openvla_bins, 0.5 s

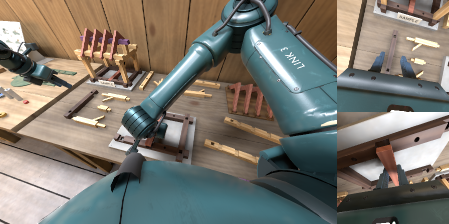R -58 72 457, 3 23 97, -96 -25 9, 23. L -482 -125 515, 11 25 96, 97 19 -16, 44. Base. Head -15 48. Camera 443, 0 -67 -74

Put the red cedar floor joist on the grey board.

128 133 134 128 128 128 0 128 128 128 128 128 128 102 128 128 128 128 128
